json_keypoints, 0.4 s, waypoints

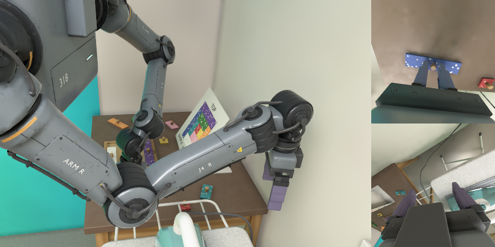R 526 4 275, 0 0 -100, 0 -100 0, 94. L 140 199 28, 0 0 -100, 98 21 0, 27. Base. Camera 354 -618 782, -6 87 -49, 99 10 6
{"right": {"points": [525.2, 4.1, 395.3, 525.5, 61.3, 275.4, 525.5, -52.7, 275.2]}, "left": {"points": [139.8, 200.0, 148.1, 162.9, 204.4, 28.1, 116.7, 194.5, 28.1]}, "base": [0.0, 0.0, 0.000]}

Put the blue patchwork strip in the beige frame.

{"right": {"points": [525.2, 4.1, 395.4, 525.6, 61.3, 275.5, 525.6, -52.7, 275.3]}, "left": {"points": [139.7, 199.9, 143.8, 149.7, 201.4, 23.8, 129.9, 197.2, 23.8]}, "base": [0.0, -0.1, 0.000]}
